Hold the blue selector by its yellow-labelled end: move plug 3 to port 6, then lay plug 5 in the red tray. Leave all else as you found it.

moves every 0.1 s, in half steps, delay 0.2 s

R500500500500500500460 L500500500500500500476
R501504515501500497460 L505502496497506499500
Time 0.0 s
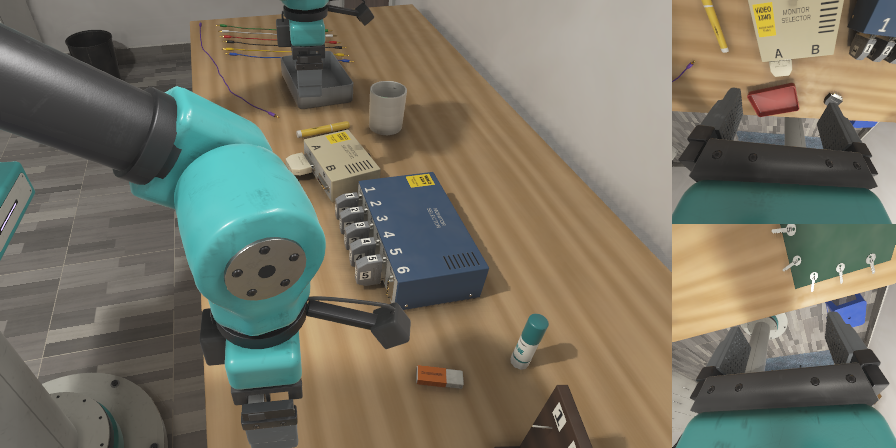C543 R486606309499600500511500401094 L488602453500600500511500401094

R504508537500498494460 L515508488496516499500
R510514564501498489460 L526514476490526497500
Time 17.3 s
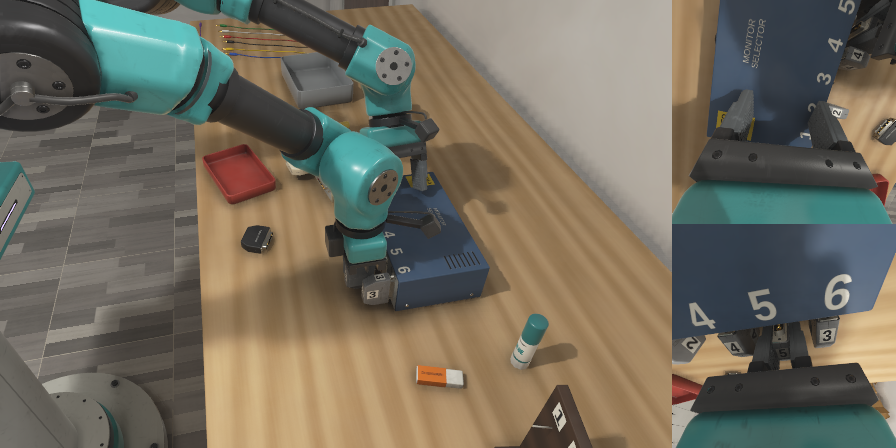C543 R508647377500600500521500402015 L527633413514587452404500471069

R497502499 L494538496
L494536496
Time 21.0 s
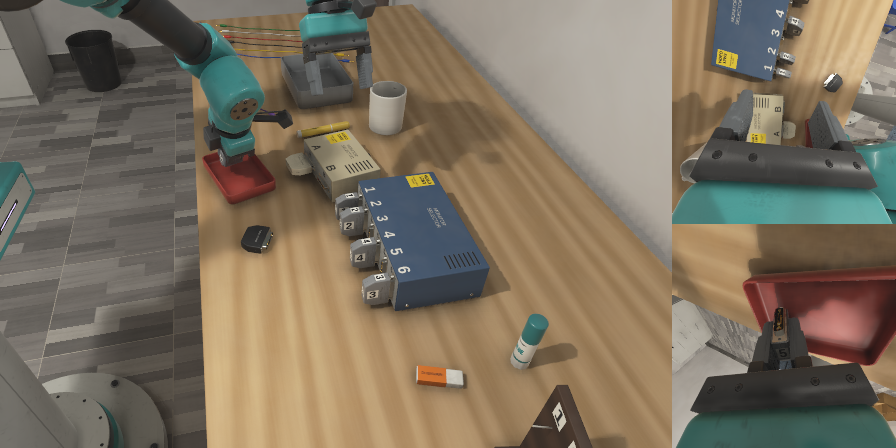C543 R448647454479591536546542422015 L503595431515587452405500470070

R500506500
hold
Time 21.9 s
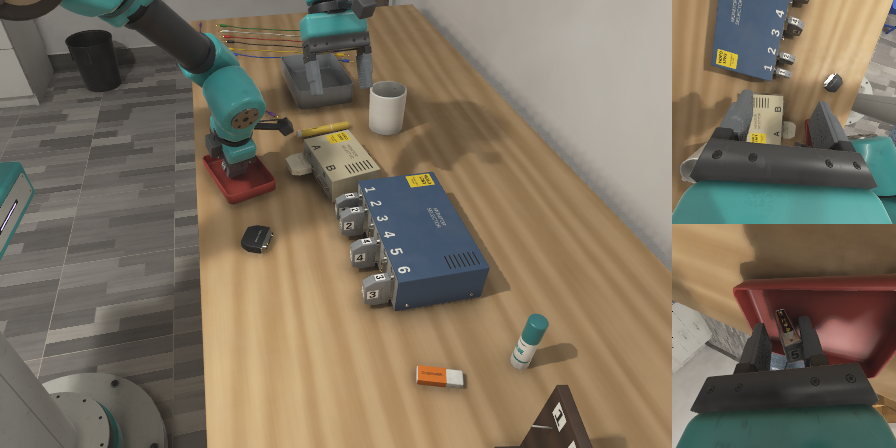C543 R449649454479590537546543422038 L503595431515587452405500470070

R502500495
R509498484
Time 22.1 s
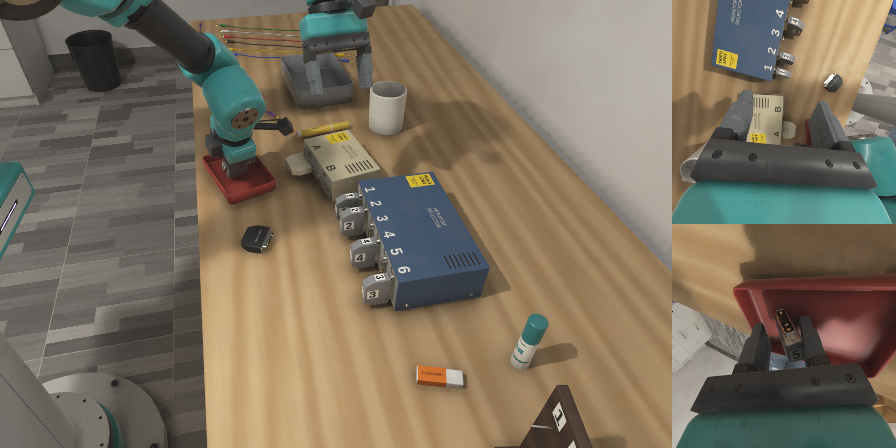C543 R449649454479590537546543422038 L503595431515587452405500470070

R514498474
R517498471
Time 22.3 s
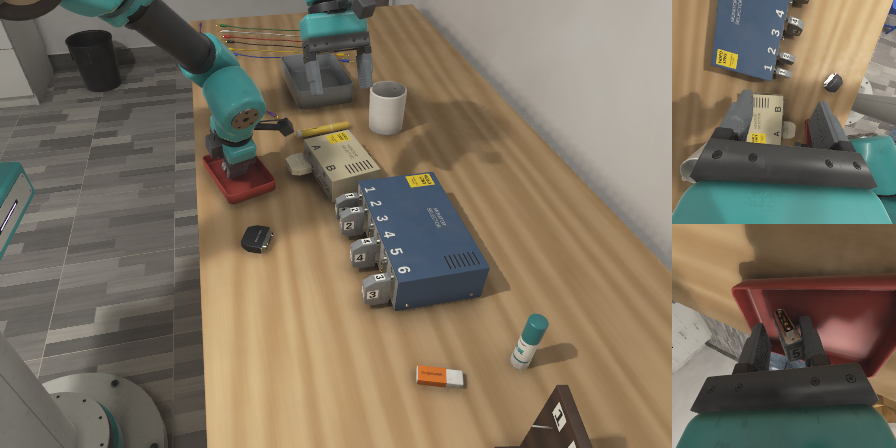C543 R449649452479590537546543422038 L503595431515587452405500470070

R518496473
R517492475497500499500
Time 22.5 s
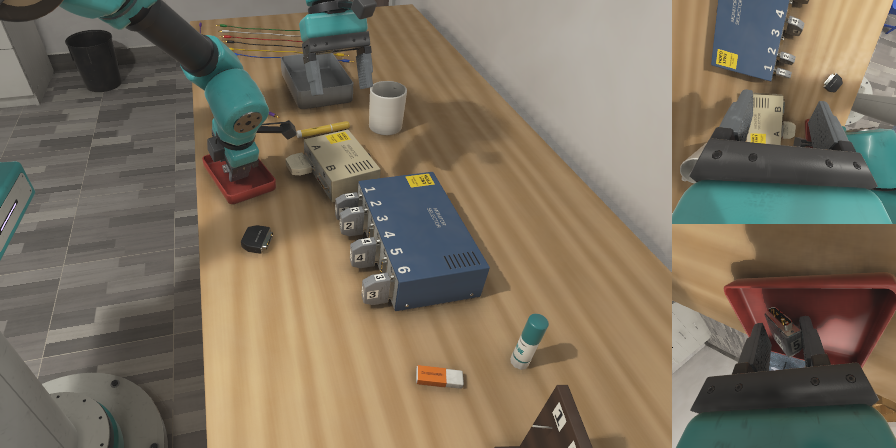C543 R451649449479590537546543422038 L503595431515587452405500470070

R512476479495500498500
R509452482492500496500
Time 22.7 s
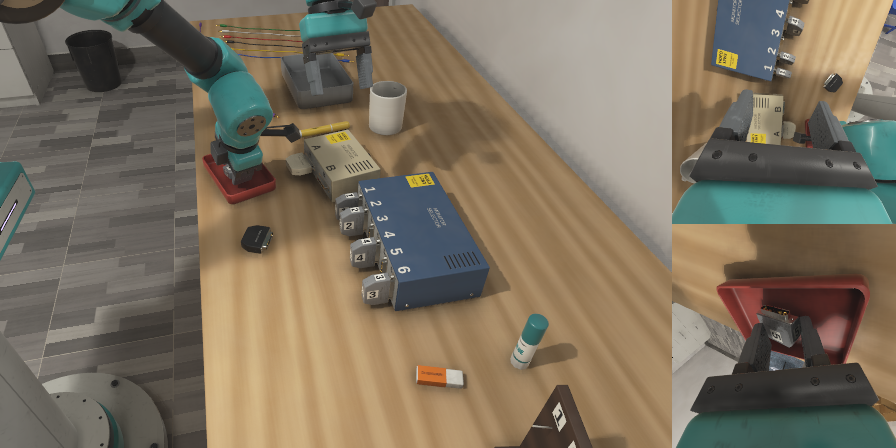C543 R453648446479591536546542422038 L503595431515587452405500470070

R508426487489500493500
R510410486484500491500
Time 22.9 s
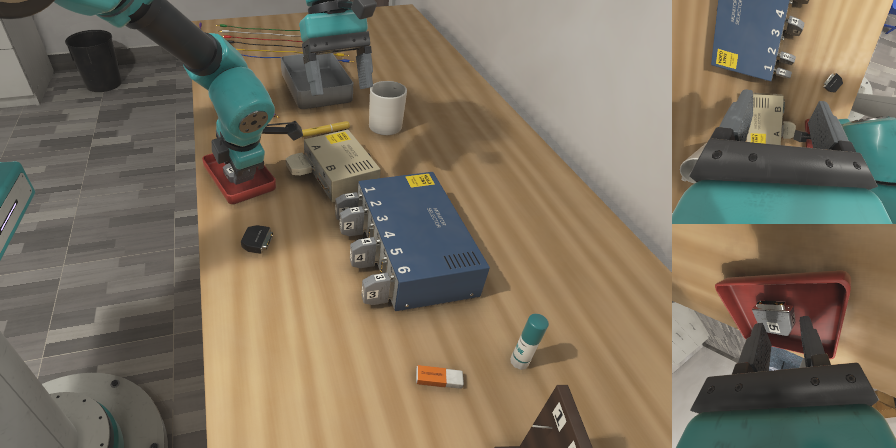C543 R454643444480592534547539421038 L503595431515587452405500470070

R509404484484500491500
R507410485484500491500
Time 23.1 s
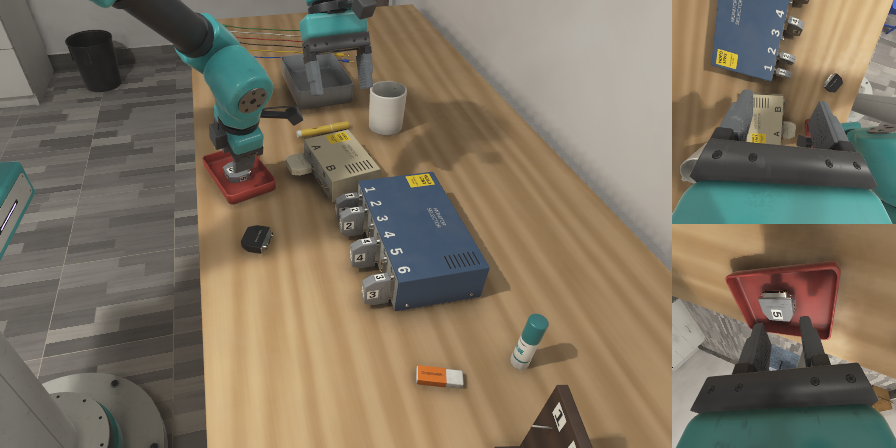C543 R455633443483594529548533419038 L503595431515587452405500470070

R505430490487500492500
R504456494492500496500
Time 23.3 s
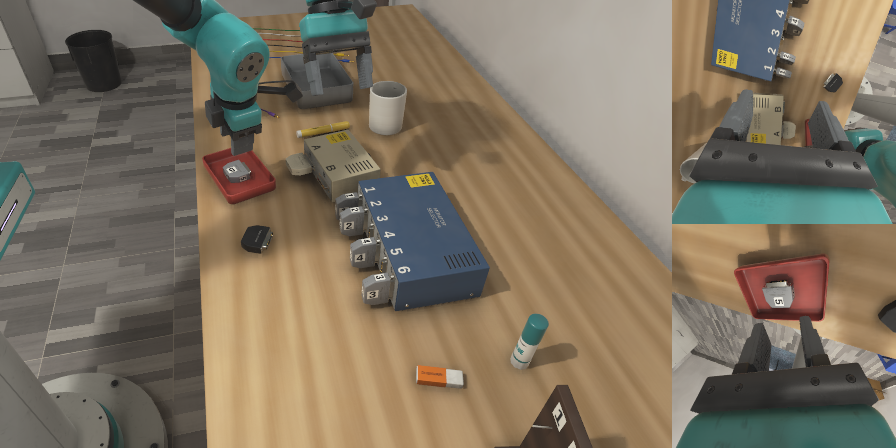C543 R456625441486596525549529417038 L503595431515587452405500470070

R503476497497500499500
hold
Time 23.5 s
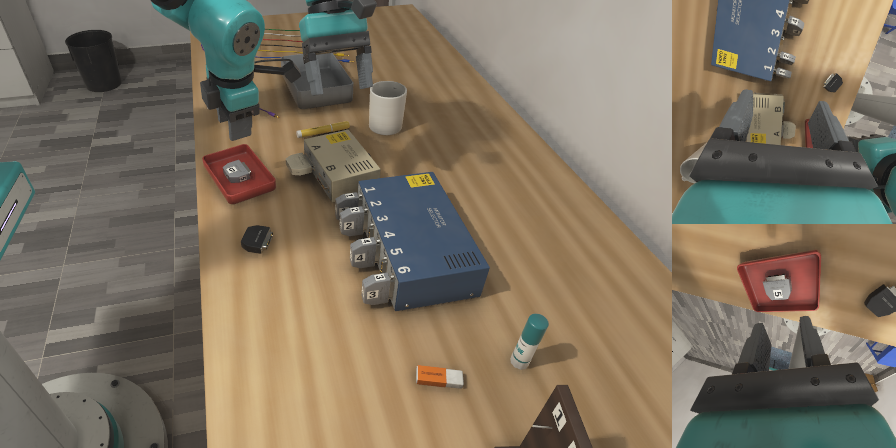C543 R457617440488597520549523416038 L503595431515587452405500470070

R500500500
hold
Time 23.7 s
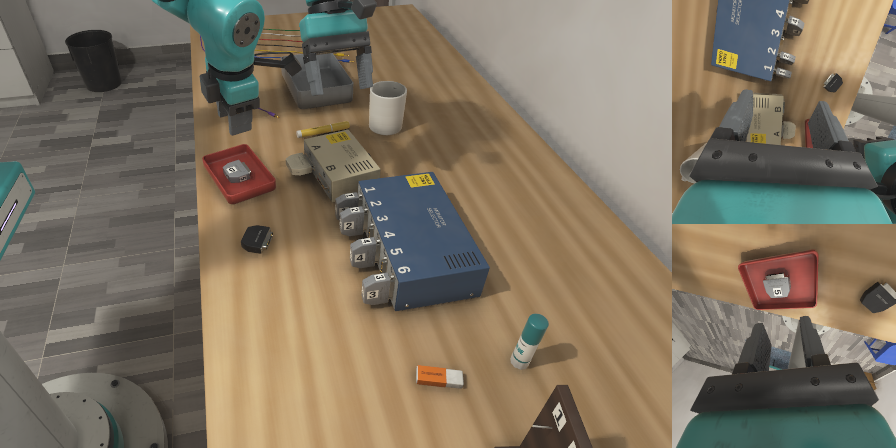C543 R457616440488597520550523416038 L503595431515587452405500470070

hold
R500500500
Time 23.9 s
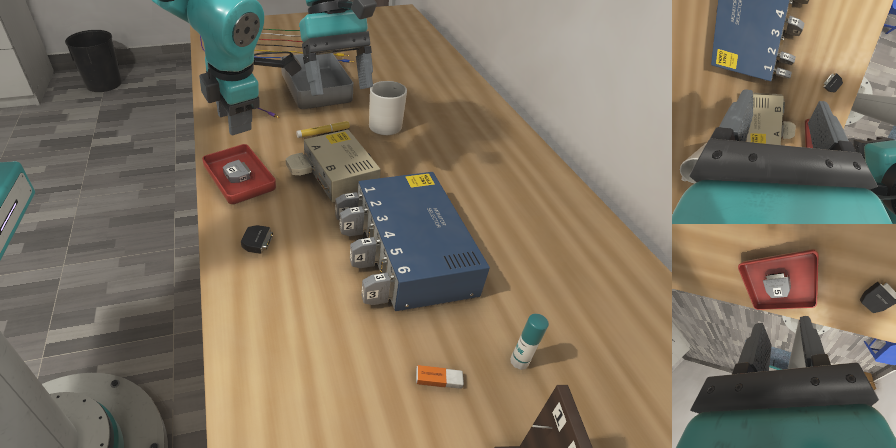C543 R457616440488597520550523416038 L503595431515587452405500470070

hold
hold
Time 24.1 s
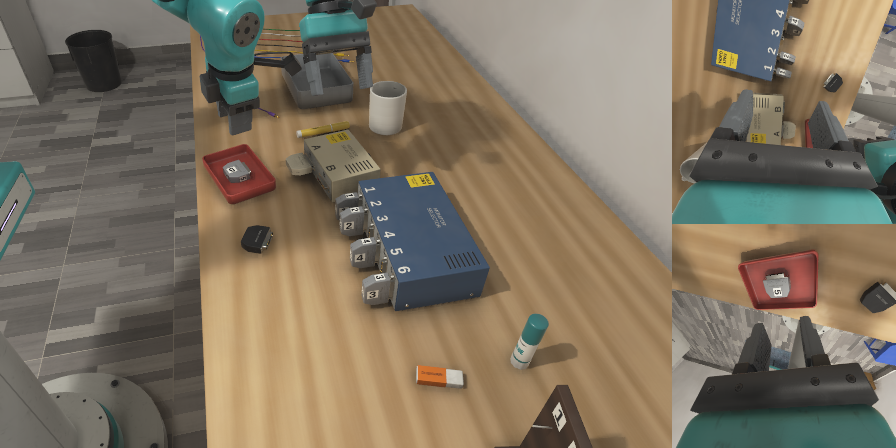C543 R457616440488597520550523416038 L503595431515587452405500470070

hold
hold
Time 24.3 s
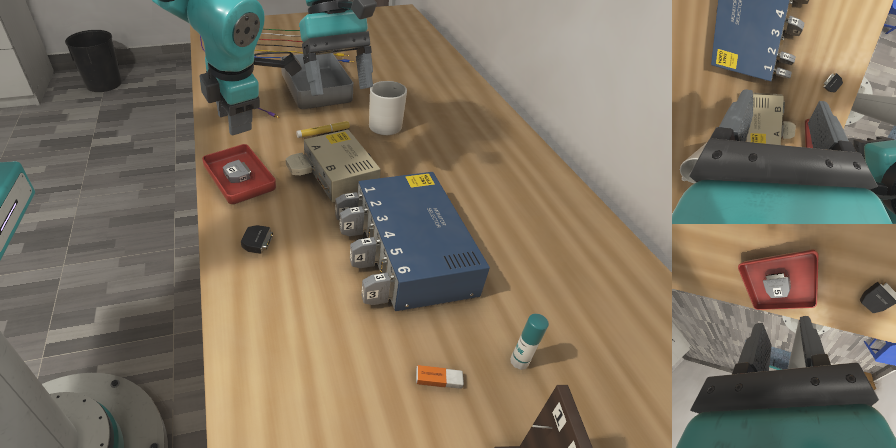C543 R457616440488597520550523416038 L503595431515587452405500470070

hold
hold
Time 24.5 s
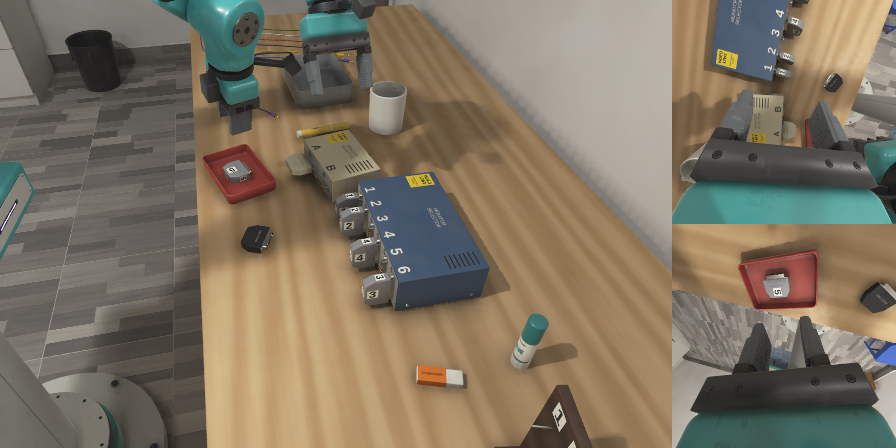C543 R457616440488597520550523416038 L503595431515587452405500470070

done
